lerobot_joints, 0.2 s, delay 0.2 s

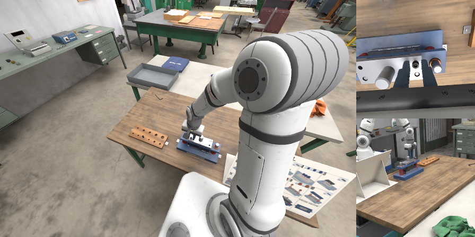R joints -43 21 131 0 29 -139, 344 260 141, 0 -1 -100, -3 100 -1, 21. Torso joints 582. Base. Camera -8 182 766, 56 26 -79, 42 -91 0
{"j1.pos": -42.6, "j2.pos": 20.8, "j3.pos": 130.9, "j4.pos": -0.4, "j5.pos": 28.7, "j6.pos": -138.7, "grip.pos": 19, "t1.pos": 581.8, "forward.pos": 0.0, "left.pos": 0.0, "turn_left.pos": 0.0}

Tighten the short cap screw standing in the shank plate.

{"j1.pos": -42.5, "j2.pos": 20.8, "j3.pos": 131.0, "j4.pos": 0.3, "j5.pos": 28.4, "j6.pos": -164.9, "grip.pos": 2, "t1.pos": 581.8, "forward.pos": 0.1, "left.pos": 0.0, "turn_left.pos": 0.0}
